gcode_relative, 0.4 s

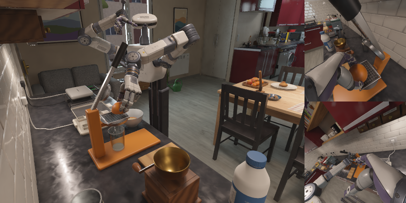R 311 109 529, 5 92 -38, 99 -9 -8, 96, tips 15 -12 123, 21 106 124, 4 106 125, -13 107 122, -28 104 102. L 664 406 217, 47 -18 -87, -40 -92 -2, 59, tips 15 -10 125, 24 -83 126, 7 -84 125, -10 -42 56, -22 -42 51. Base. Camera 1092 946 516, -70 -60 -39, -64 77 -3

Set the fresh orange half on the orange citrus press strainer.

T2 G91 G1 X19.9 Y-4.9 Z-18.1 A0.0 B0.0 C0.0 S44.5
